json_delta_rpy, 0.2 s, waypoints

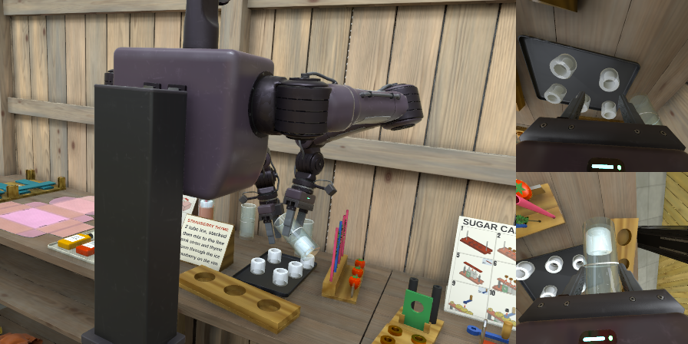R 395 -98 189, -29 5 -95, -95 8 30, 59. L 554 25 97, 1 -28 -96, 99 16 -3, 62. Base. Camera -614 -506 570, 87 46 -19, 48 -88 7

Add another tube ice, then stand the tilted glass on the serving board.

{"right": {"position": {"x": 0.1, "y": -0.3, "z": 0.3}, "rotation": {"roll": -0.1, "pitch": 0.0, "yaw": 0.0}, "grip": 0.43}, "left": {"position": {"x": 10.4, "y": 0.2, "z": -11.8}, "rotation": {"roll": 4.0, "pitch": -0.9, "yaw": 0.0}}, "base": {"forward": 0.0, "left": -0.1, "turn_left": 0.0}}
